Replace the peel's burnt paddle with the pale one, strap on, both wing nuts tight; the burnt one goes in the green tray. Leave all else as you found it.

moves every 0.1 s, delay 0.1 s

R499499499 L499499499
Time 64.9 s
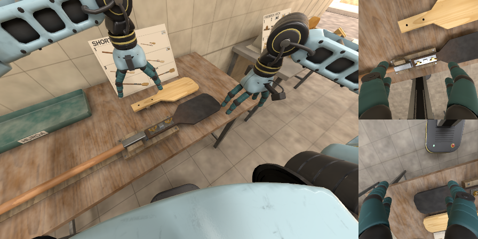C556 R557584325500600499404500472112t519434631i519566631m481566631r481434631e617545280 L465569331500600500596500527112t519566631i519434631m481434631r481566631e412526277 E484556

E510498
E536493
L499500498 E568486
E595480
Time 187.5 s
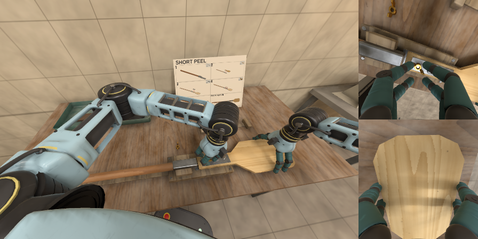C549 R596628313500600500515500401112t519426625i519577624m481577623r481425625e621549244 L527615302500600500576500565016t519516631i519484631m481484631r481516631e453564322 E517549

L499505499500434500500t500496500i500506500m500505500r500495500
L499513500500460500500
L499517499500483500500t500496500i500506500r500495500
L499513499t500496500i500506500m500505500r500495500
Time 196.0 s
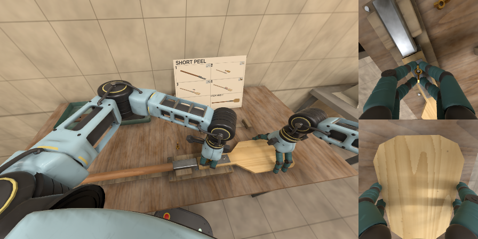C549 R596629313500600500515500401112t519426625i519577624m481577623r481425625e621549244 L527620302500600500528500596000t519508632i519491633m481492632r481509632e453562322 E517549

Lt500490495i500517491m500514493r500485492
Lt500481489i500530481m500527483r500472482
Lt500475484i500537472m500534474r500464473
Lr500465474
L499500499500514499500
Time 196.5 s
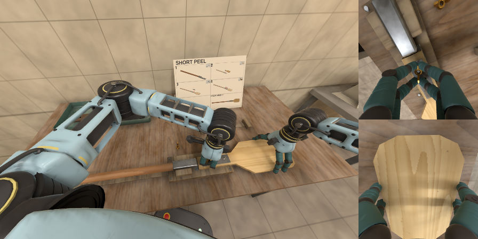C549 R596629313500600500515500401112t519426625i519577624m481578623r481425625e621549244 L527620302500600500528500596000t519506630i519493631m481494630r481507631e453562322 E517549

L499499499500538499500
L499499499500559500500m500532476
Rt500532509r500527508 L499500499500572500500
L499500499500578500500
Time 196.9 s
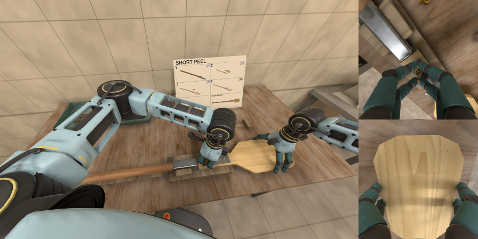C549 R596629312500600500515500401112t519426625i519577624m481578623r481425625e621549244 L527620302500600500565500576000t519506630i519493631m481494630r481508631e453561322 E517549

L499500499500580499500
L499500498500580499500
Ri500458510r500526507 L499500498500580499500
L498500498500581500500
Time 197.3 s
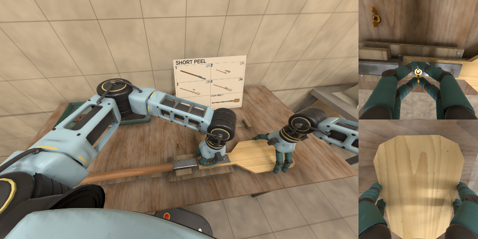C549 R596629313500600500515500401112t519426625i519577624m481578623r481425625e621549244 L527620302500600500600500499000t519506630i519493631m481494630r481507631e453560322 E517549

Rt500531508i500459510m500456510r500525507 L498499498500581500500
L498499499500581500500
L498499499500580500500
Rt500532508i500457510m500455510r500526508 L498500499500580500500
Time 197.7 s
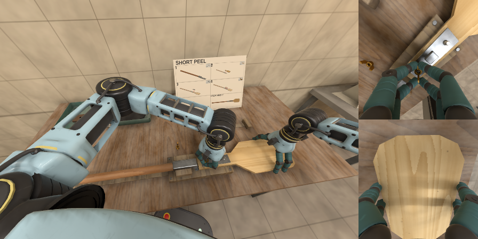C549 R596629312500600500515500401112t519426625i519577624m481578623r481425624e621549244 L526620302500600500561500421000t519506630i519493631m481494630r481508631e453559322 E517549

L498500499499581500500
L498500499499570500500t500488494i500520489m500518490r500481490
L498499499499552500500t500501500i500501500m500501500r500501500
L498495499500527500500t500502500i500498500m500498500r500502500
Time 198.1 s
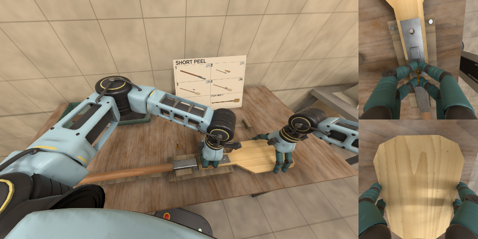C549 R596629312500600500515500401112t519426625i519577624m481577623r481425624e621549244 L526620302500600500476500403000t519506630i519491631m481493631r481508631e453558322 E517549

L498486499500504500500t500504500i500497500m500496500r500504500
L499483499500478500500t500508500i500494499m500493499r500507499
L500486500500453500500i500494499m500492500r500507500
L500493500500435500500i500496499m500494500r500504500
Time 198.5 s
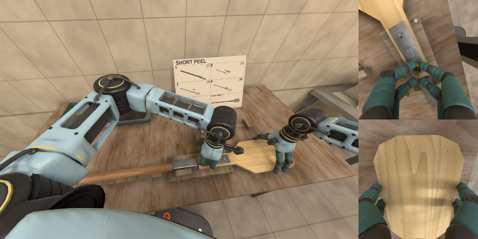C549 R596629312500600500515500401112t519426625i519577624m481577623r481425624e621549244 L526617302500600500481500402010t519512630i519486631m481488631r481513631e453557322 E517549

L500497500500425500500t500502501m500497501
L499499500500421500500e500499501
L499499500500420500500
L499500500500420500500
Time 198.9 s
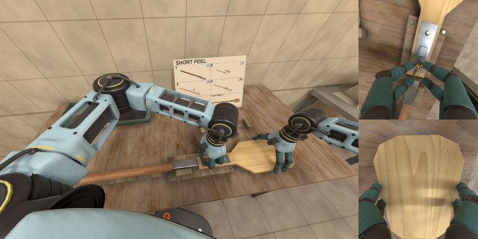C549 R596629313500600500515500401112t519426625i519577624m481577623r481425624e621549244 L526616302500600500558500419016t519516631i519484631m481484631r481516631e453556323 E517549

L499500500500419500500
L499500499500419500500
L499500499500419500500
L499500499500420500500
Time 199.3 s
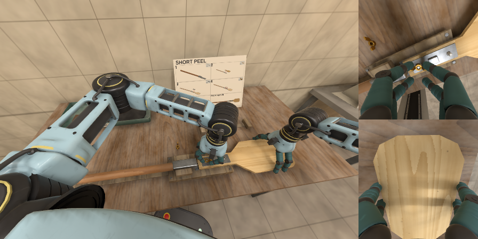C549 R596628313500600500515500401112t519426625i519577624m481577623r481425624e621549244 L526615302500600500600500495016t519516631i519484631m481484631r481516631e453556323 E517549

L499499500500420500500e501498500
L499499500500420500500
L499499500500419500500
L499505499500433500500t500494500i500504501m500506500r500496501
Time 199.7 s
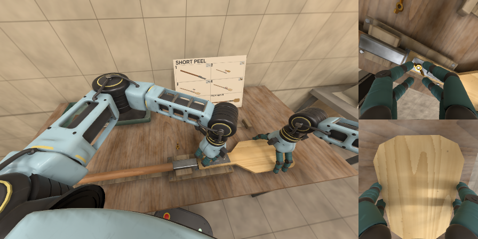C549 R596628313500600500515500401112t519426625i519577624m481577623r481425624e621549244 L526615302501600500558500581016t519516631i519484631m481484631r481516631e453556323 E517549

L499514499
L499517499t500494500i500505500m500506500r500495500
L499513500t500494500i500506500m500506500r500494500
L499506500500512500500t500494500i500506500m500506500r500494500
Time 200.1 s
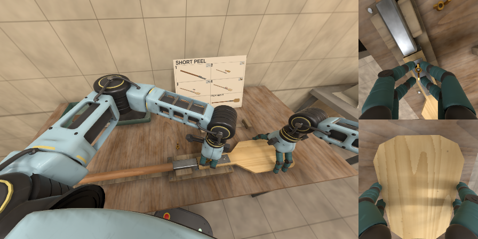C549 R596628313500600500515500401112t519426625i519577624m481577623r481425624e621549244 L526620302500600500526500597004t519509631i519489631m481490632r481511631e453558323 E517549

L500502499500537500500t500499500i500505500m500506500r500494500
L500501499500560500500t500498499i500503499m500503499r500497499
L499501499500573500500t500489494i500517491m500515492r500483491
L499501499500579500500t500480488i500530481m500528481r500470480
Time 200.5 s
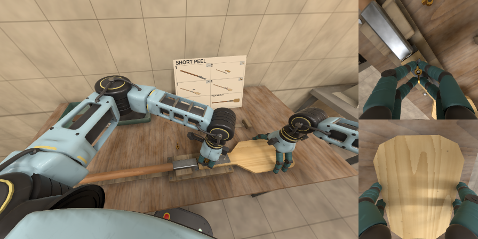C549 R596628313500600500515500401112t519426625i519577624m481577623r481425624e621549244 L527620302500600500562500578001t519507631i519490632m481493632r481510632e453558322 E517549

L499501499500580500500t500475484i500536473m500535473r500463472
L499500499500581500500m500534474
L499500498500581500500
L499499498500581500500
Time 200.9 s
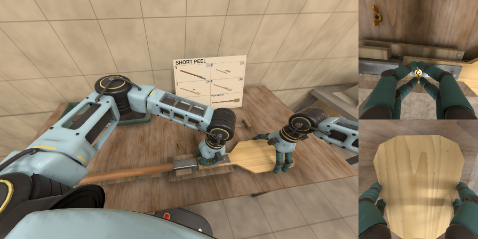C549 R596628312500600500515500401112t519426625i519577624m481578623r481425624e621549244 L527620302500600500600500502000t519505630i519492631m481495631r481508631e453558322 E517549

L499499498500581500500
L498499499500581500500
L498499499500581499500
L498499499500581499500
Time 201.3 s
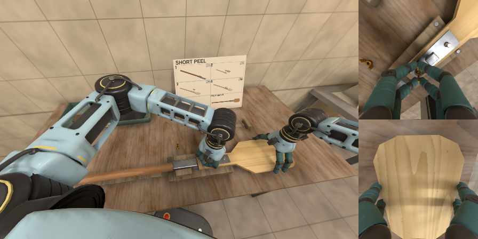C549 R596628312500600500515500401112t519426625i519577624m481577623r481425624e621549244 L527620302500600500564500423000t519505630i519492631m481495631r481508631e453557322 E517549

L498499499500581499500
L498499499500571500500t500488494i500520489m500519489r500480489
L498499500500552500500t500501500i500501500m500501500r500501500
L498495500500528500500t500502500i500498500m500498500r500502500
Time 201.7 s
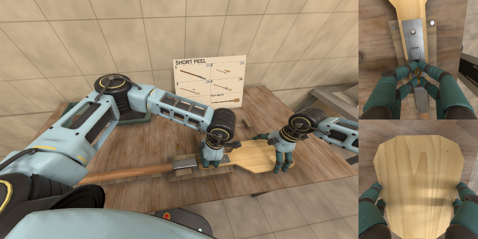C549 R596628312500600500515500401112t519426625i519577624m481577623r481425624e621549244 L527620302500600500479500402000t519506630i519491631m481494631r481509631e453557322 E517549

L498486500500504500500t500504500i500496500m500496500r500504500
L498482500500478500500t500508500i500493499m500491499r500506499e499490500
L499486499500453500500t499508500i500493499m500491500r500506499e499489500
L499493499500435500500i500497500m500494500r500504500e500495500
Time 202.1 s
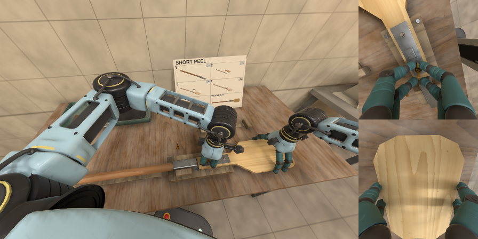C549 R596628313500600500515500401112t519426625i519577624m481577623r481425624e621549244 L526617302500600500484500401010t519512631i519486631m481488631r481514631e453554322 E517549

L499497499500426500500r500501500e499496500
L499499500500422500500
L499500500500420500500t500500501
L499500500500419500500
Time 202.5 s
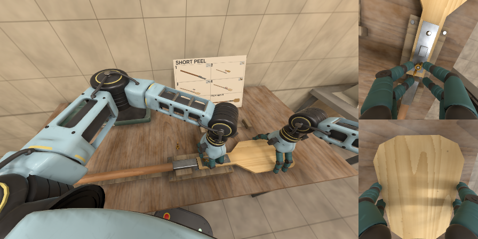C549 R596628313500600500515500401112t519426625i519577624m481577623r481425624e621549244 L526615302500600500569499428016t518516631i519484631m481484631r481517631e453553322 E517549

L499500500500419500500
L499500500500420501500
Rt499532509i501457510m501455510r501527508 L499499499500420501500
L499499499500420501500
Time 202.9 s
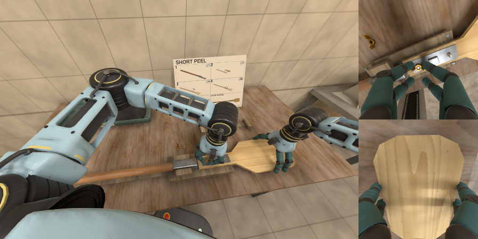C549 R596628313500600500515500401112t519426625i519577624m481577623r481425624e621549244 L526615302500600500600500497016t518516631i519484631m481484631r481516631e453553322 E517549

L499499499500419500500
L499500500500419500500
Ri501458510m501456510r501526508 L499500500500419500500
L499505500500434500500t500494500i500505500m500505500r500495500
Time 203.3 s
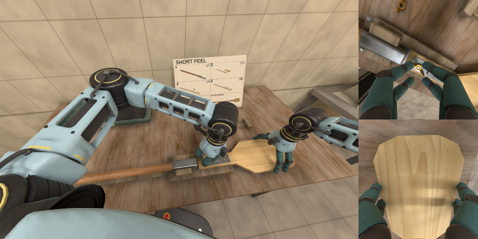C549 R596628313500600500515500401112t518426625i519577624m481577623r481425625e621549244 L526615302500600500555500583016t518516631i519484631m481484631r481516631e453553322 E517549

L499514499500461500500
Ri501459510m501456510r501525508 L499517499500485500500t500494500i500505500m500505500r500495500
Lt500494500i500505500m500505500r500495500
Lt500494500i500505500m500505500r500495500
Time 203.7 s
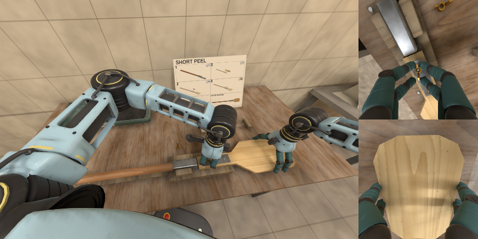C549 R596628313500600500515500401112t518426625i519577624m481578623r481425625e621549244 L526619302500600500526500597005t518509632i519489631m481489631r481512631e453555323 E517549

Li500501500m500505500r500499500
Lt500498499i500502499m500503500r500499499
L499501499t500489494i500517492m500513493r500485493
Lt500480488i500530482m500526483r500471483
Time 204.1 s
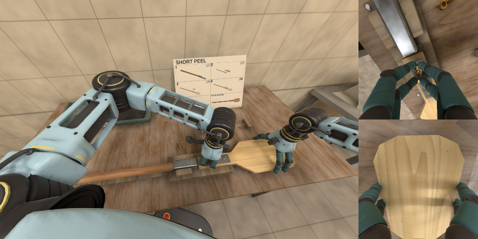C549 R596628313500600500515500401112t518426625i519577624m481578623r481425624e621549244 L526620302500600500526500597000t518506631i519490631m481493631r481510631e453555322 E517549

Lt500474483i500537473m500534474r500464474
L499500499500504500500t500475484m500532476r500465475
L500500499500525500500t500476484
L500500499500549500500
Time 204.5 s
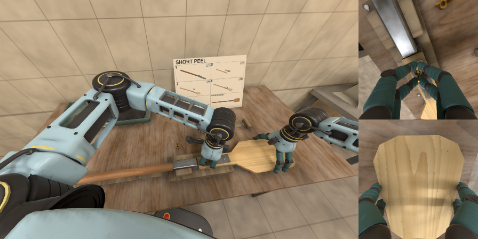C549 R596628312500600500515500401112t518426625i519577624m481578623r481425625e621548244 L526620302500600500532500595000t518505630i519491631m481495630r481508630e453555322 E517549

L500500500500567500500
L500500499500576500500
L500500499500579500500
L500500499500580500500
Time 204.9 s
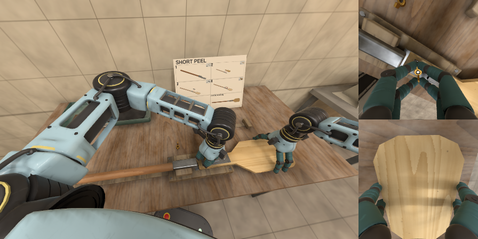C549 R596628313500600500515500401112t518426625i519577624m481578623r481425625e621549244 L527620302500600500589500545000t518504630i519491631m481495630r481508630e454555322 E517549

L500500499500581499500e500498500
L500500499500581499500
L499500499500581499500
L499500499500580499500
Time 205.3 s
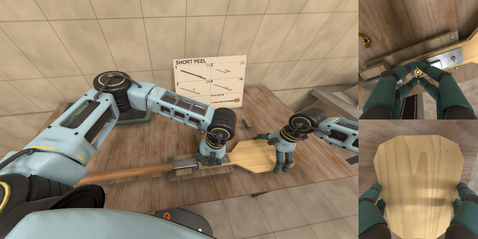C549 R596628312500600500515500401112t518426625i519577624m481578623r481425625e621549244 L527620302500600500586500448000t518504630i519491631m481494630r481508630e454555322 E517549

L499500499500580500500
L499500499500580500500
L499500499500581499500
L499500499500578499500t500482490i500529482m500526483r500473483
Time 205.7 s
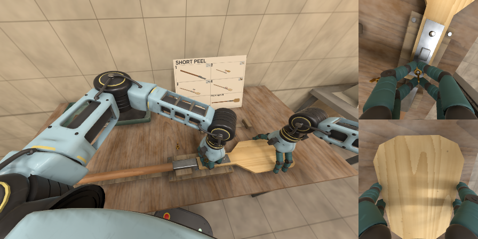C549 R596628313500600500515500401112t518426625i519577624m481577623r481425624e621549244 L527620302500600500524500403000t518504630i519491631m481494630r481508630e454555322 E517549

L499500499500561499500t500494497i500511495m500509495r500490495
L499498500500540500500t500501500i500499500m500499500r500501500
L499491500500514500500t500503500i500497500m500497500r500503500
L499484500500492500500t500505500i500495500m500495500r500505500
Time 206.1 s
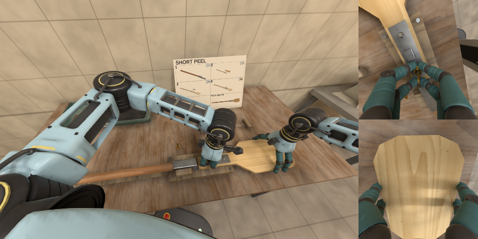C549 R596628313500600500515500401112t518426625i519577624m481577623r481425624e621549244 L527619302500600500472500404003t518507631i519488631m481492630r481511631e454555322 E517549

L499484500500465500500t500510500i500493499m500491500r500508500e498488500
L499490500500443500500i500495499m500493500r500506500e498490500
L499496500500429500500t500505500i500498500r500502500e499495500
L499499499500423500500
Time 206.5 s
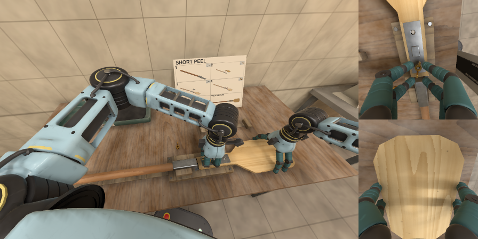C549 R596628313500600500515500401112t518426625i519577624m481577623r481425624e621549244 L527616302500600500521500402017t518516631i519483631m481485630r481517631e453552322 E517549

L499499499500421500500
L499499499500420500500i500501500
L499500499500419500500m500500501
L499500500500419500500
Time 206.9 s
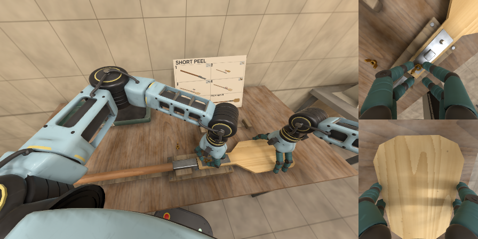C549 R596628313500600500515500401112t518426625i519577624m481577623r481425624e621549244 L527616302500600500589500455016t518516631i519484631m481484631r481516631e453552322 E517549

L499500500500419500500
L499500500500420500500
L499500499500420501500e500495500
L499500499500420501500
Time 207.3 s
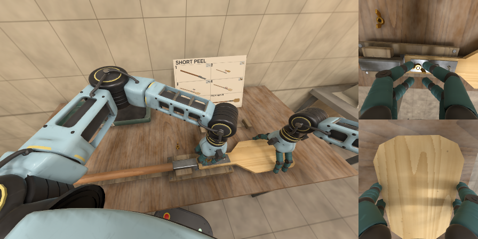C549 R596628313500600500515500401112t518426625i519577624m481577623r481425625e621549244 L527616302500600500591500541016t518516631i519484631m481484631r481516631e453552322 E517549

L499499499500419501500
L499501500500423500500t500496500i500505500m500506500r500496500
L499509500500445500500
L499516500t500496500i500505500m500506499r500496500
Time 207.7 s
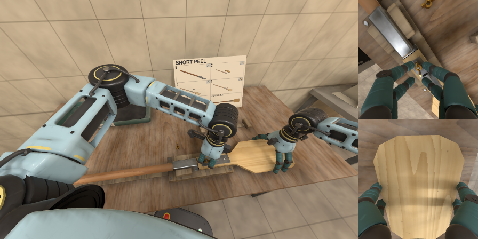C549 R596629313500600500515500401112t518426625i519577624m481577623r481425624e621549244 L527617302500600500532500595010t518513631i519487631m481488631r481514631e454551322 E517549

L499515499t500496500i500505500m500506499r500496500
L499509499500501500500t500496500i500505500m500505500r500496500
L499504499500524500500t500496500i500505500m500505500r500496500
L499501500500549500500t500496500i500500499m500499500r500501500
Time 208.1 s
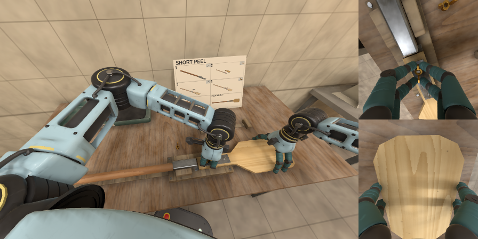C549 R596629313500600500515500401112t518426625i519577624m481577623r481425624e621549244 L527620302500600500535500594002t518508631i519491632m481493631r481511631e454553322 E517549

L499501500500567499500t500499500i500502499m500501499r500499499
L500501500500576499500t500492496i500517492m500515493r500484493
L499501500500579499500t500484490i500531482m500528483r500470483
L500500500500580500500t500478485i500538472m500535473r500463474
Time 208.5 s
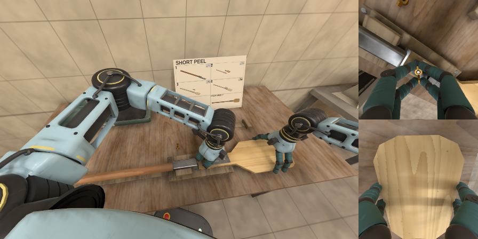C549 R596629313500600500515500401112t518426625i519577624m481577623r481425624e621549244 L527621302500600500588500548000t518506630i519492631m481495630r481509631e454553322 E517549

L500500500500581500500i500536473m500534474r500465475
L500499499500581500500t500479487
L499499499500581499500
Rt500531508i500460510m500457510 L499499499500580499500e499497500
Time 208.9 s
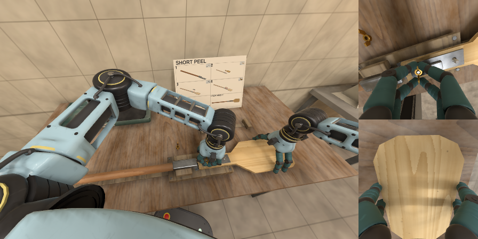C549 R596629313500600500515500401112t518426625i519577624m481578623r481425625e621549244 L527621302499600500592500462000t518506629i519492631m481495630r481508630e454554322 E517549

L499499499500580499500
L499499499500580499500
L499499499500581499500
L499499499500578499500t500484491i500529482m500527482r500473483
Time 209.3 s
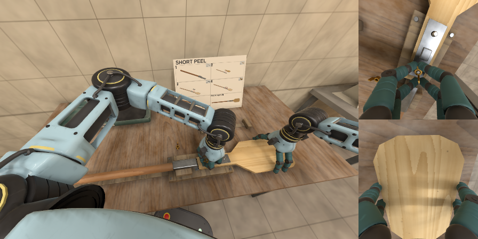C549 R596628312500600500515500401112t518426625i519577624m481578623r481425625e621549244 L527621302500600500528500404000t519506629i519492631m481495630r481508630e454553322 E517549

Rt500532508i500459510m500456510r500526508 L499499499500561499500t500494497i500511495m500510495r500490495
L499498499500540500500t500501500i500499500m500499500r500501500
L499490499500514500500t500503500i500497500m500497500r500503500
L499483499500492500500t500505500i500496500m500495500r500504500
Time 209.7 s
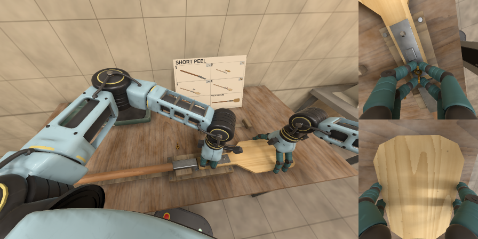C549 R596628312500600500515500401112t519426625i519577624m481578623r481425625e621549244 L527619302500600500476500403004t519508630i519488632m481492631r481512631e454553322 E517549

L499484500500465500500t500508501i500494499m500491500r500506500
L500490500500443500500r500504500
L500496500500429500500i500497500e502494499
L499498500500423500500
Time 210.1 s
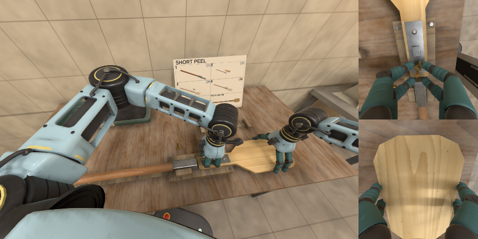C549 R596628313500600500515500401112t519426625i519577624m481578623r481425625e621549244 L527616302500600500525500403015t519515630i519484631m481485631r481516631e454551322 E517549

L499499500500421500500
L499499499500420500500
L499500499500419500500
L499500499500419500500
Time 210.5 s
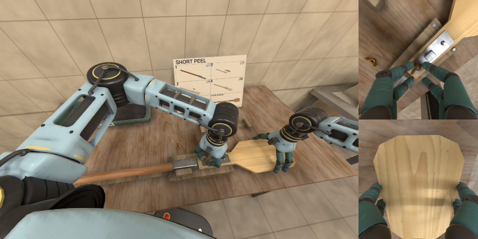C549 R596628313500600500515500401112t519426625i519577624m481578623r481425625e621548244 L527615302500600500591500458016t519515631i519484631m481484631r481516631e454549322 E517549

L499500499500419500500
L499500500500420500500
L499500500500420501500
L499500500500420501500e503494499
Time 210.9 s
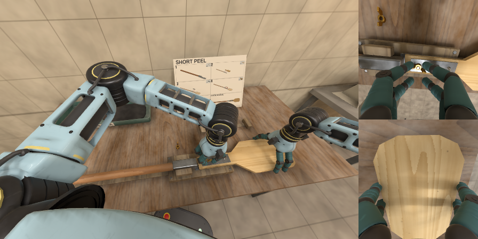C549 R596628313500600500515500401112t519426625i519577624m481578623r481425625e621548244 L527615302500600500589500545016t519515631i519484631m481484631r481516631e454549322 E517549

L499500499500419500500
L499501499500424500500t500496500i500505500m500504500r500496500
L499508499500447500500
L499516500500474500500i500505500m500504500r500496500
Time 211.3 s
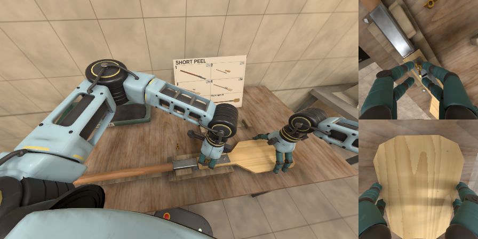C549 R596628313500600500515500401112t519426625i519577624m481578623r481425625e621549244 L527617302500600500529500596010t519513631i519487631m481486631r481513631e454548322 E517549

L499515500t500496500i500505500m500505500r500496500
L499510499i500505500r500496500
Lt500496500i500505499m500505500r500496500
Lt500496500i500500499m500505500r500501500
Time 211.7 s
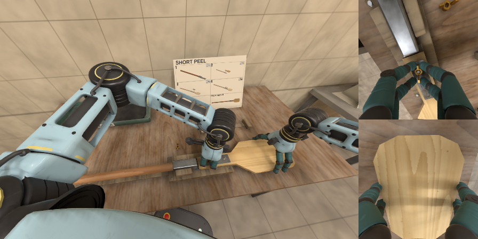C549 R596628313500600500515500401112t519426625i519577624m481578623r481425625e621549244 L527621302500600500521500598002t519508631i519491631m481492631r481510631e455549322 E517549

Lt500501500m500505500r500501500
Lt500496498i500509497m500506497r500492497
L499500500t500487493i500524488m500519489r500477489
Lt500478487i500533478m500530478r500466478
Lt500477485i500535475m500533475r500465475
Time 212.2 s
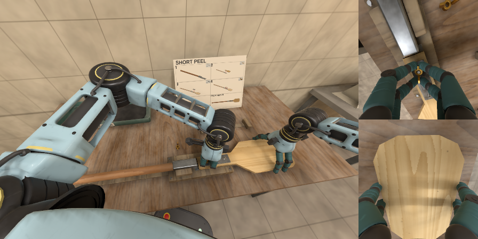C549 R596628313500600500515500401112t519426625i519577624m481578623r481425625e621549244 L527621302500600500522500598000t519507630i519493631m481494630r481509631e455549322 E517549

Lt500477486
L499499501
Lt500478487
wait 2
L500499500500524500500
L499499500500547500500
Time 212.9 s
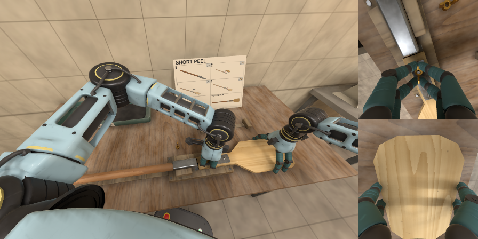C549 R596628313500600500515500401112t519426625i519577624m481577623r481425625e621549244 L527621302500600500523500597000t519506629i519493630m481494630r481508630e454550322 E517549

L499499500500566500500
L499499500500573500500
L499499500500575499500
L499499500500576499500
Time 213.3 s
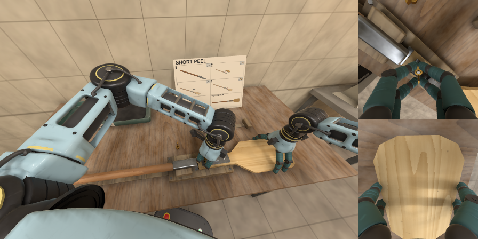C549 R596628313500600500515500401112t519426625i519577624m481578623r481425625e621549244 L526621302500600500586500552000t519506629i519493630m481494630r481508630e454551322 E517549

L499499500500576499500
L499499500500576500500e500498500
L499499500500576500500
L499499499500576499500
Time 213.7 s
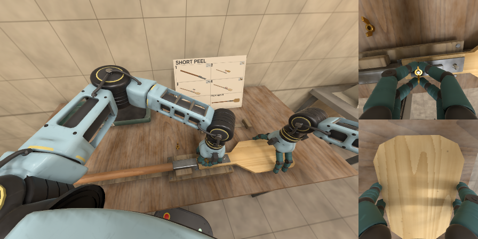C549 R596628313500600500515500401112t519426625i519577624m481578623r481425625e621549244 L526621302500600500598500481000t519506629i519493630m481495630r481508630e454551322 E517549

L499499499500576499500
L499499500500577499500
L499499500500577500500
L499499500500576500500
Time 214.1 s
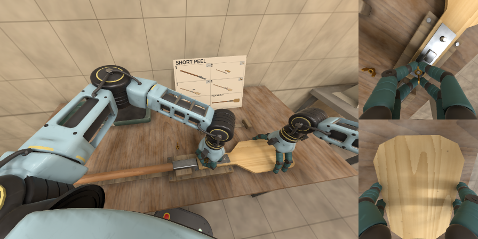C549 R596628312500600500515500401112t519426625i519577624m481578623r481425625e621549244 L526621302500600500550500414000t519506629i519493630m481495630r481508630e454552322 E517549

L499499500500570500500
L499498500500563499500i500535474
L499498500500558499500
L499498500500552500500
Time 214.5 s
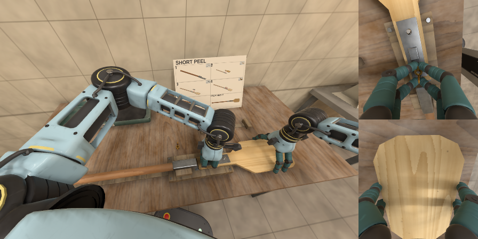C549 R596628313500600500515500401112t519426625i519577624m481578623r481425625e621549244 L526621302500600500477500403000t519506629i519493630m481495630r481509631e454552322 E517549

L499498500500538500500
Lt500480488i500536473m500530477r500464474
hold
L498498499500504500500
